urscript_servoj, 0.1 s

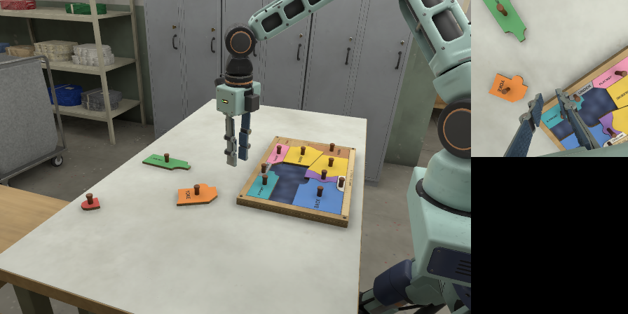R joints 49 40 56 103 -39 59 44, 508 -67 934, -1 -1 -100, -35 -94 1, 32. Torso joints 337. Base. Camera 249 699 1335, 29 -84 -45, -94 -34 2
servoj([0.8487, 0.6975, 0.9779, 1.8012, -0.6844, 1.0286, 0.7642])
rq_move(195)
set_torso([0.337])
set_base([0.000, 0.000, 0.0000])

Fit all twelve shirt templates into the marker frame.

servoj([0.6424, 0.7156, 0.8597, 1.6978, -0.6231, 1.0235, 1.1444])
